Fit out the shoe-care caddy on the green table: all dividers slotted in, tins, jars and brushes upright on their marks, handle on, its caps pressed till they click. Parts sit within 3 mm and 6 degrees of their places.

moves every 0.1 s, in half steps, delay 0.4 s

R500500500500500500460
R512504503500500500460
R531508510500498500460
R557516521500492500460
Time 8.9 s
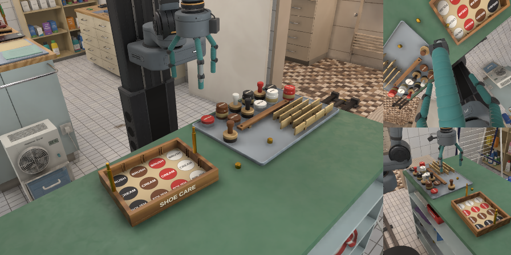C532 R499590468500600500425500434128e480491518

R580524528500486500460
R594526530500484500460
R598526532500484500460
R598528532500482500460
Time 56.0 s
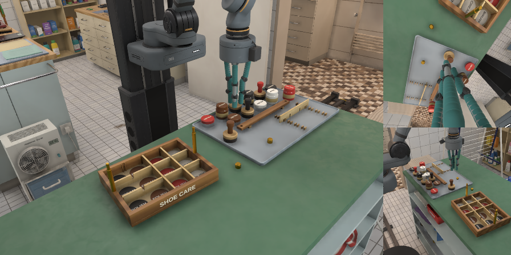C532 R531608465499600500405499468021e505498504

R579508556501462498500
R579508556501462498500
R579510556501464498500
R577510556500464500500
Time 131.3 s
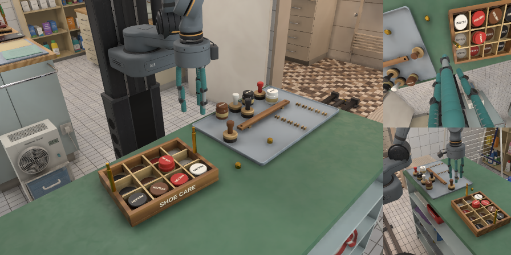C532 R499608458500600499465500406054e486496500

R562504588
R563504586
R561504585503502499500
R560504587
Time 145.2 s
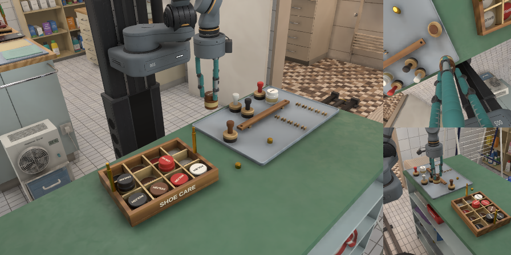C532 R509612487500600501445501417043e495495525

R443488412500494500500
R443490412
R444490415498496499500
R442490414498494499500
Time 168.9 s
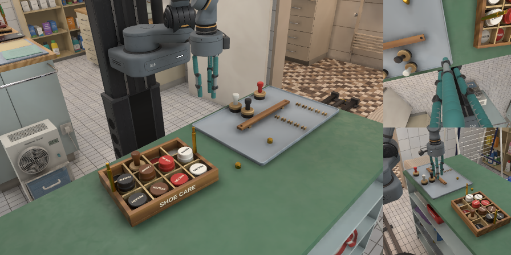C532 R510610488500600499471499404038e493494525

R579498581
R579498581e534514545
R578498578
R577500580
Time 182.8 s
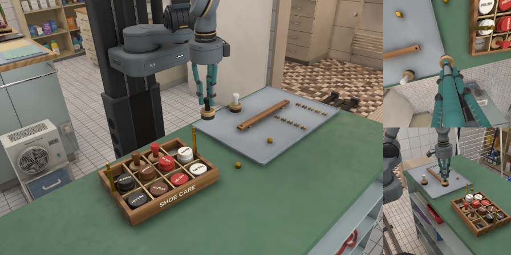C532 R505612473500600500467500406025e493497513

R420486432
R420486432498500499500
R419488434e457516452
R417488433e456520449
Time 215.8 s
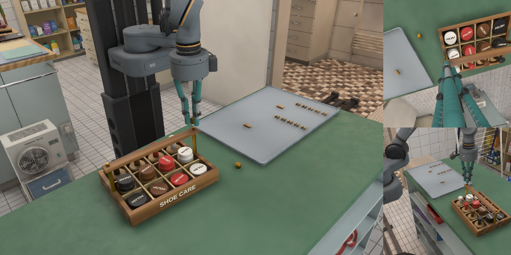C532 R496609439500600500460500408016e488505488

R500510500
R500512500500500500500
R500508500
hold
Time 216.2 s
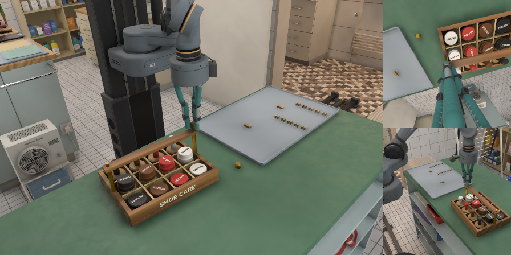C532 R496613439501600500460500408016e488507488

hold
R500504500500500500510
R500504500500500500508
hold
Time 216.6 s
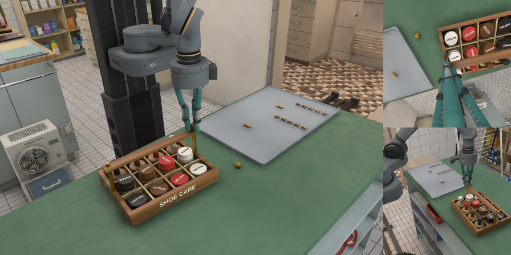C532 R496615439500600500460500408016e488507487

hold
R500500500
R500482500
R501464498500500500476
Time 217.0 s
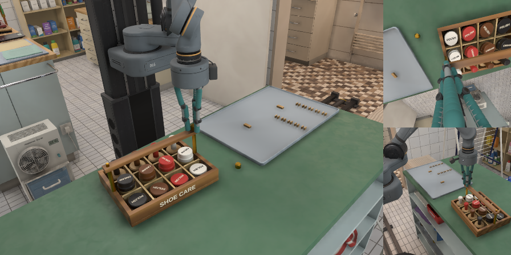C532 R496615440500600499460499408024e488507488

R501472498
R503490499
hold
R501502498
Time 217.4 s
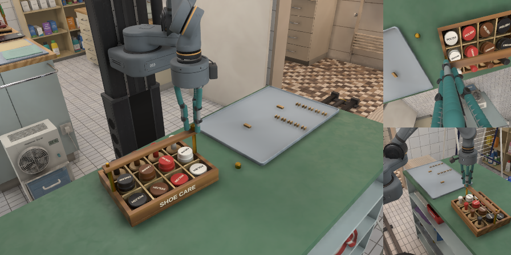C532 R496614440500600500460500408024e488507488

R498508499
R499514502
R499512502
hold
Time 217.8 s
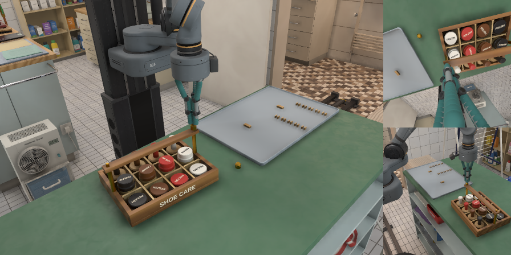C532 R496610439500600499460500408002e488505489

hold
R500512500
R500518500
R500524500
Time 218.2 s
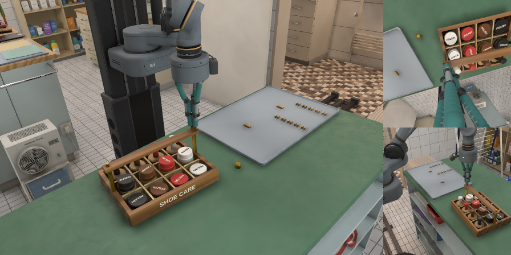C532 R496611439500600499460499408002e488506489

R500528500
R502530501
R502528501
hold
hold
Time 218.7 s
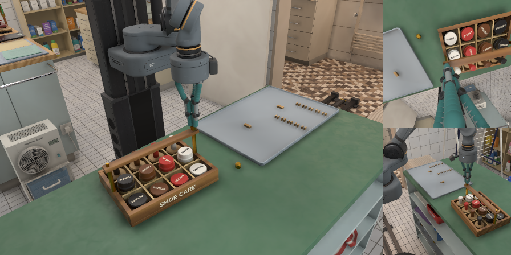C532 R496611439501600498460499408002e488506489

hold
R502510501
R502494501
R502480501
R499474502
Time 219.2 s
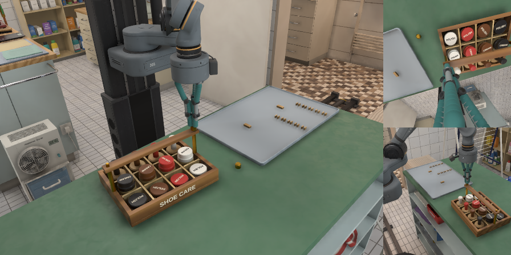C532 R496612439500600498460499408002e488506489

R499482502
hold
hold
hold
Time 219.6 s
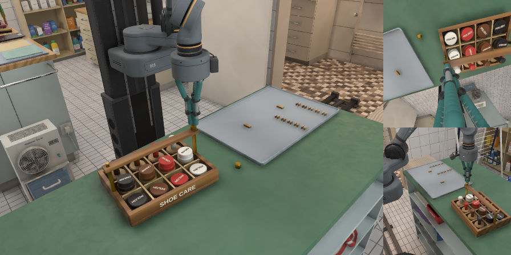C532 R496609439500600499460500408002e488505490

hold
R502482501
R510468498
R538478490
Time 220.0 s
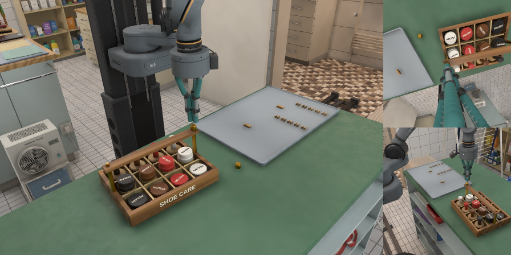C532 R496608439500600500460500408002e488504490

R568500484502502501526
R583530480
R583552480500502500500
R575564483
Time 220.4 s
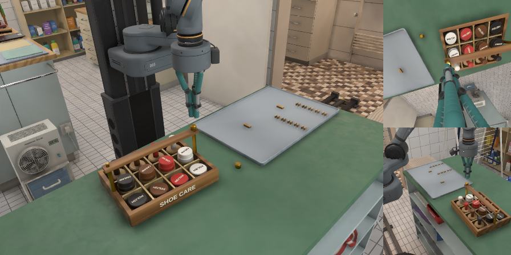C532 R498603439500600499460499408002e488503492

R569570487498502499500
R560580487
R548586488499502497500
R529582492
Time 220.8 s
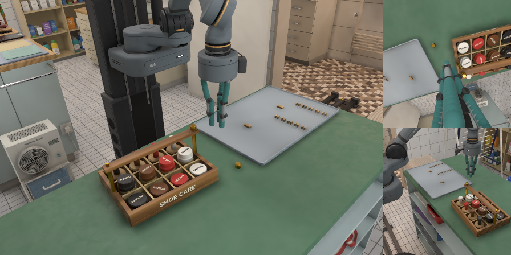C532 R517613435499600501459500409027e499512484

R513570495
R505550498
R502532501
R499516502498500499500
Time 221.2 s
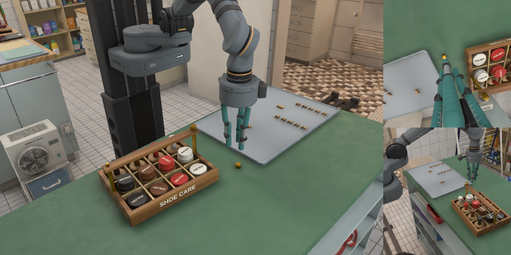C532 R527630433499600501457501410028e507524477

hold
hold
hold
hold
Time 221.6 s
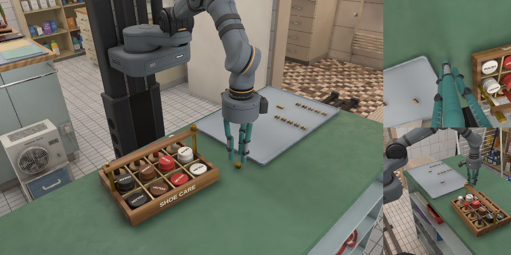C532 R528638433500600501457500410028e508529475

R501516498e503514499
R501532498e504524495
R500534500e504524497
R499524497500500500486
R500512500
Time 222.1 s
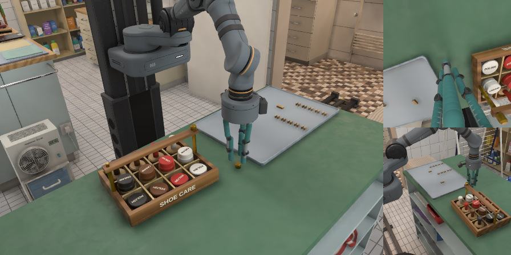C532 R528638433500600500457500410028e508529475

R500506500
hold
R500502500
hold
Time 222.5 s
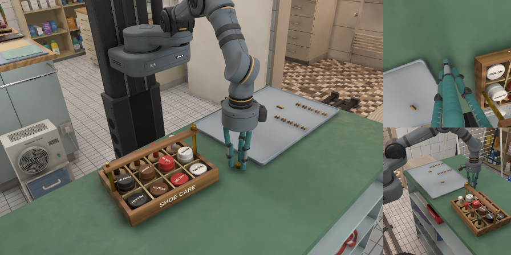C532 R528645432500600500457500410023e509534474

R500502500500500500496
R500498500500500500490
R498480499
R493454496
R475428492
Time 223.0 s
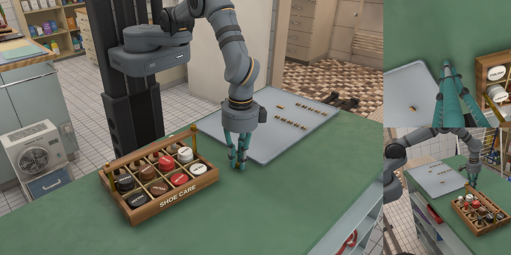C532 R528645432500600500457500410017e509534474

R454414484
R434418475
R419428470
R409442467
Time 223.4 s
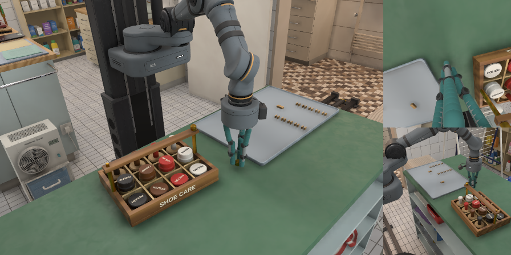C532 R527638432500600500457500410017e507528476

R406450465
R404456464500502500500
R400460463
R400464463
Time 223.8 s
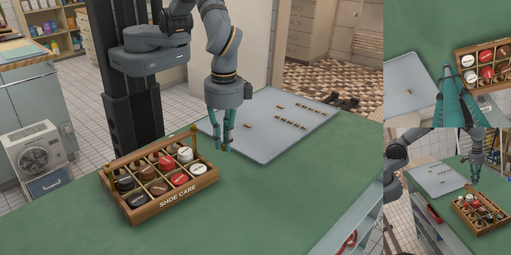C532 R512621426500600500457500410017e495518475

R400464463
R400464463
R400464463
R402464463
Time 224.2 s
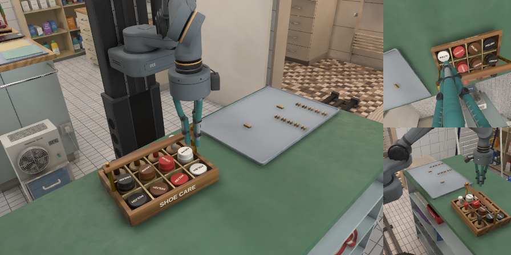C532 R493612419500600500457500410017e485514472

R400468463
R399478462500502500500e438518468
R400492463
R421520470
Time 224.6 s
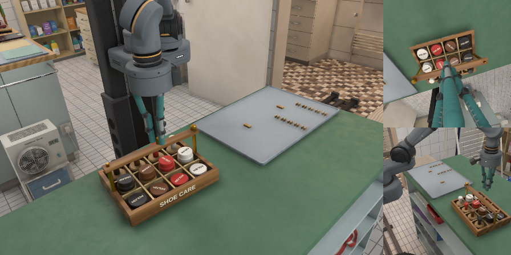C532 R468603410500600500456500410017e468513466

R446546478
R475548488
R495536497
R502518501
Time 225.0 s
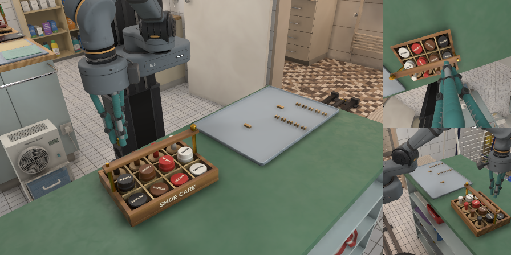C532 R449599403500600501456501410017e457516460

hold
hold
hold
hold
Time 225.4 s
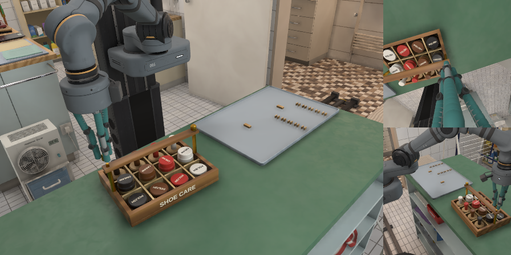C532 R442608400500600501456501410017e452521456

hold
hold
R499506502499500502500
R498510504500500504500
R499510502
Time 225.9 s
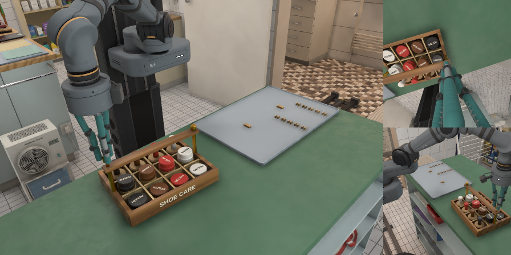C532 R442609400500600500456500410017e453521456

R502512501
R500512500
R500512500
R500510500
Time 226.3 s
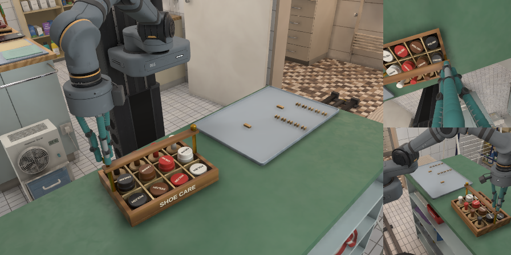C532 R442610400498600500456499410017e453521456

R500506500
R500502500
hold
hold
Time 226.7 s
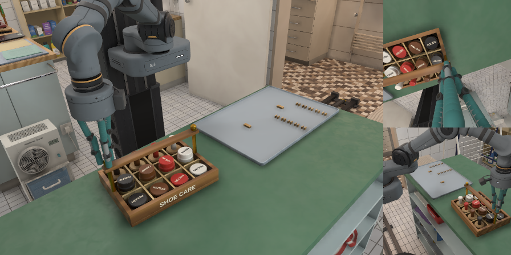C532 R442613400498600500456499410017e454522455

R500502500500500500510
R500502500500500500507
hold
hold
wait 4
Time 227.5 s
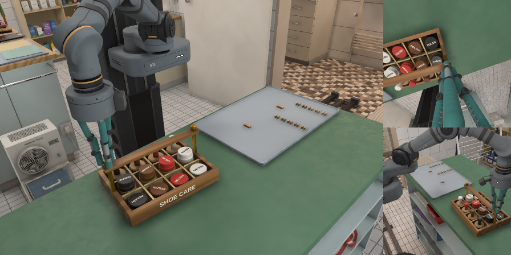C532 R442613400498600500456499410017e454523455

R500492500
R500478500
R497476501500500500476
R496488505
R496498505
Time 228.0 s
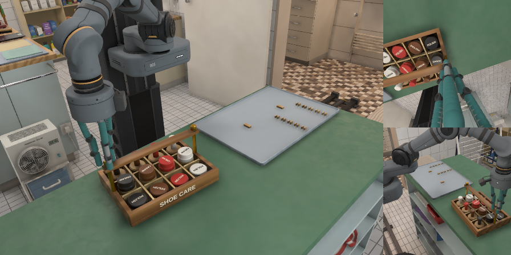C532 R442614400498600500456499410024e454523455

hold
R500504500
R500512500
R500512500
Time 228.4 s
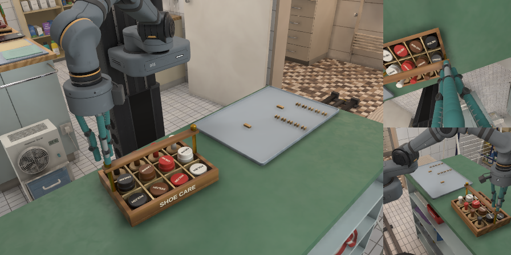C532 R441610400498600500456499410017e453521456

R500506500
hold
hold
R500510500
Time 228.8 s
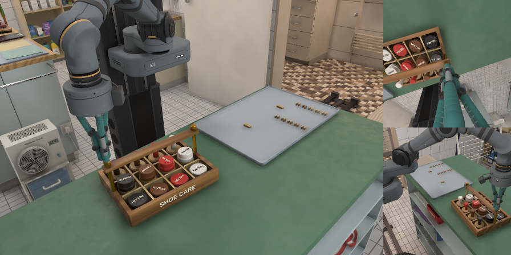C532 R441611401498600500456499410002e453521456

R500516500
R500522500
R500528500
hold
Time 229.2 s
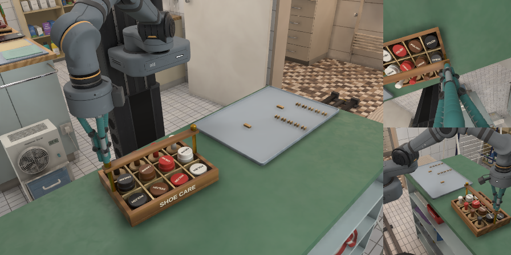C532 R441611401498600500456499410002e453521456

R500528500
hold
hold
hold
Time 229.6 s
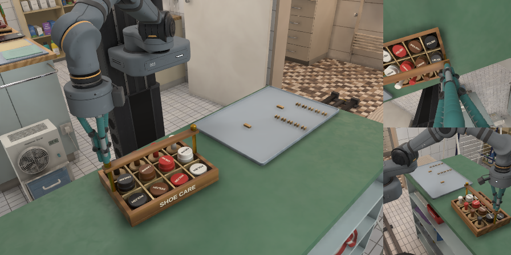C532 R441612401498600499456498410002e453521456

R500508500
R500492500
R500480500
R501472503
R499482502
R501496498
hold
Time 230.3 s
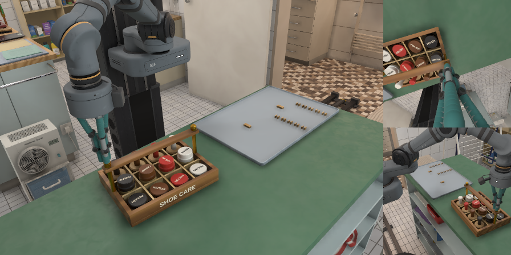C532 R441611401498600500456499410002e453521456

hold
hold
R498480508
R499462520500500500540
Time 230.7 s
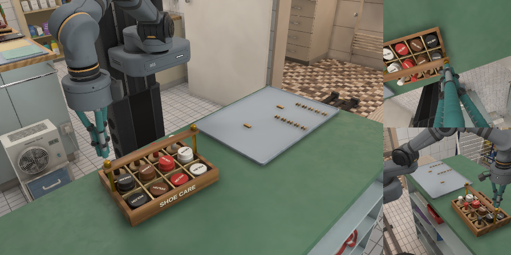C532 R441608401498600500456499410002e453520457

R500448547500500500540
R498442572500500500540
R499444589502500501540
R498454595503500499540
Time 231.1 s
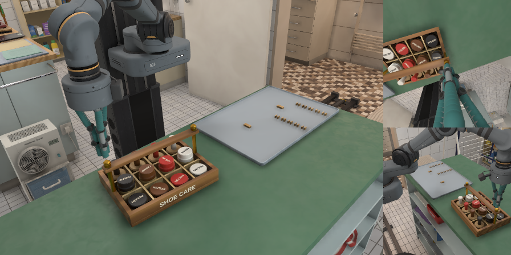C532 R441605402498600500456499410002e453517459

R498466586503500499539
R499474575e519472562
R500484555
R500490536
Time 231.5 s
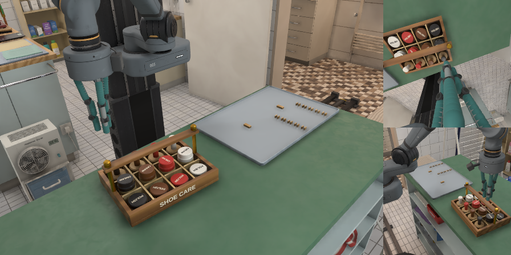C532 R440593418498600499456498410025e457504476

R497496514
hold
R500502500
hold
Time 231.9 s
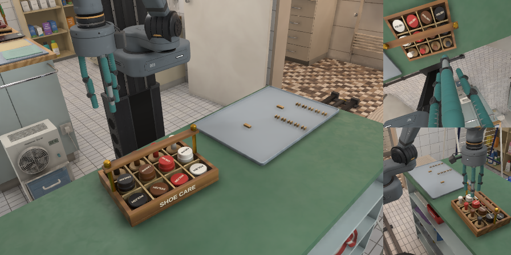C532 R440588431499600499456498410057e460499486

hold
hold
hold
hold
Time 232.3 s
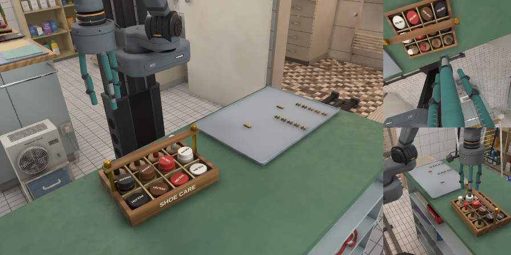C532 R440587433499600500456499410060e460499487

hold
hold
hold
hold
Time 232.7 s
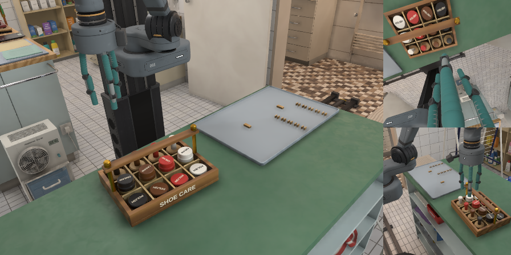C532 R440587433498600500456499410060e460499487

hold
hold
hold
hold
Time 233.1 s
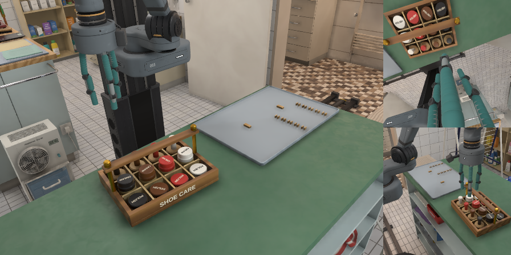C532 R440587433498600500456499410060e460499487

done
